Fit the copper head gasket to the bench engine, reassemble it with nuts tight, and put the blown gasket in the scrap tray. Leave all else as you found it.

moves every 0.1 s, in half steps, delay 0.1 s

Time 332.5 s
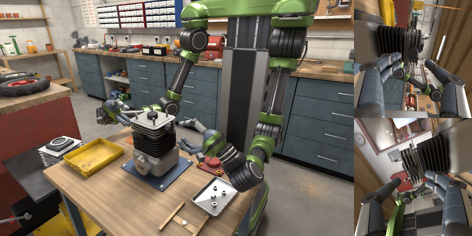C525 R449582440579500439516597520049t500466645i512532646m488533646e486605514 L503582398421500561500400500050t500534646i512467647m488467647e594609437

R538500471 L463500531
R541500470501500502500 L461500531
R537498474 L469500528
R528500479 L476500521
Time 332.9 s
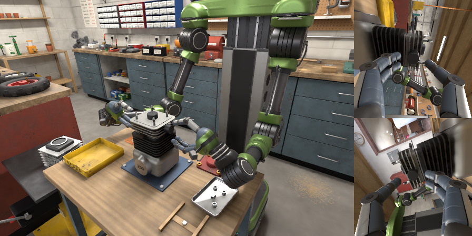C525 R454582436579500439516597520049t500466645i512532646m488533646e489606513 L497582402420500560500400500050t500534646i512467647m488467647e592609438

R521498487 L483498516
R513498490 L489498511
R510498494 L492498508
R507500497
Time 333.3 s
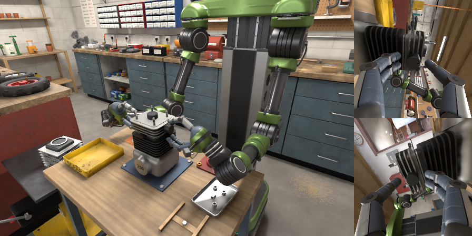C525 R458582433579500439515597521049t500466645i512532646m488533646e491607513 L494582405420500560500400500050t500534646i512467647m488467647e591609439

L499500503
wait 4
R501498502
L501500502
hold
hold
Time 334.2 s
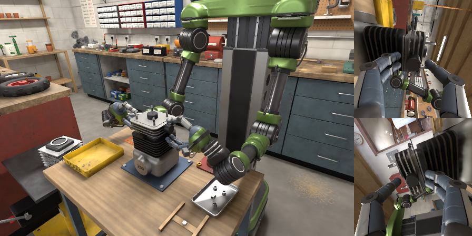C525 R458582432579500439515597520049t500466645i512532646m488533646e492607513 L493582406420500560500400500050t500534646i512467647m488467647e591609439

hold
Rt500504500i500496500m500496500 Lt500495500i500505500m500505500
Rt500505500i500495500
Rt500505500m500495500 Lt500494500i500506500m500506500
Rt500505500i500495500m500495500 Lt500494500i500506500m500506500
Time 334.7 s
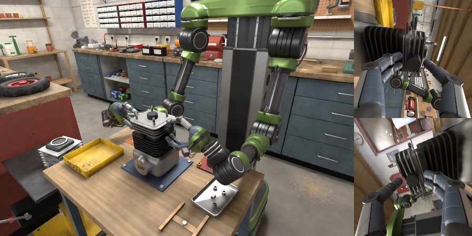C525 R458582432579500439515597520043t500470646i512529646m488530646e492607513 L493582406420500560500400500042t500530646i512470647m488471647e591609439

Rt500505500i500495500m500495500 Lt500494500i500506500m500506500
Rt500505500m500495500 Lt500494500i500506500m500506500
Rt500505500i500496500m500496500 Lt500499500i500506500m500506500
Rt500505500i500496500m500496500 Li500506500m500506500
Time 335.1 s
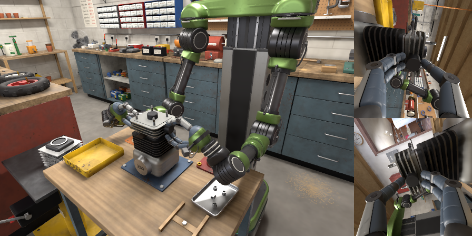C525 R458582432579500439515597520031t500476645i512524646m488524646e492607513 L493582406420500560500400500030t500524646i512477647m488478647e591609439

Rt500505500i500496500m500496500 Li500506500m500506500
Rt500499500i500496500m500496500 Li500506500m500501500
Rt500499499i500496500m500496500 Li500506499
Ri500496500m500496500 Lt500498499i500501499m500502499
